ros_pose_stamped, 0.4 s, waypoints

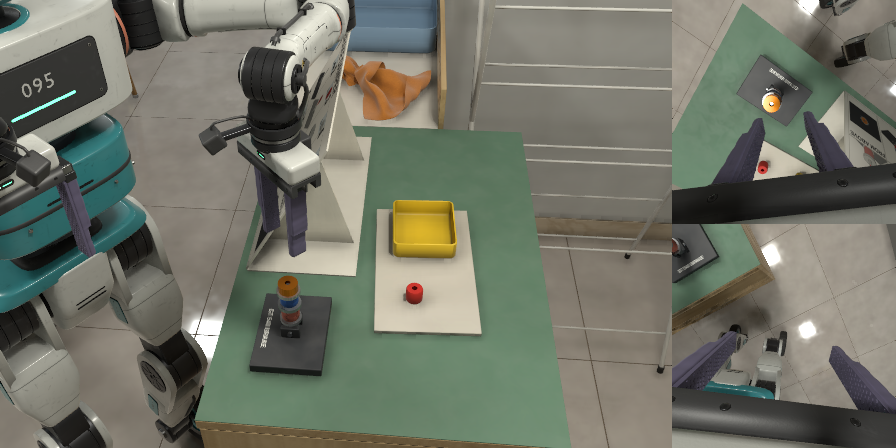R 338 -158 278, 0 0 -100, 0 -100 0, 128. L 453 146 200, -1 0 -100, -98 19 1, 54. Base. Camera 1024 -371 892, -50 55 -66, 75 66 -2
right_pose: {position: {x: 0.3376, y: -0.1577, z: 0.2782}, orientation: {x: 1.000, y: 0.000, z: 0.000, w: 0.000}}
right_gripper: {position: 0.1280}
left_pose: {position: {x: 0.4526, y: 0.1458, z: 0.2000}, orientation: {x: 0.634, y: -0.773, z: -0.004, w: 0.005}}
left_gripper: {position: 0.0542}
base: {forward: 0.0000, left: 0.0000, turn_left: 0.000}

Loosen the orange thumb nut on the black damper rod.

right_pose: {position: {x: 0.3375, y: -0.1579, z: 0.2777}, orientation: {x: 1.000, y: 0.000, z: 0.000, w: 0.000}}
left_pose: {position: {x: 0.4632, y: 0.1467, z: 0.1882}, orientation: {x: 0.554, y: -0.833, z: -0.001, w: 0.002}}
base: {forward: -0.0002, left: 0.0001, turn_left: 0.000}
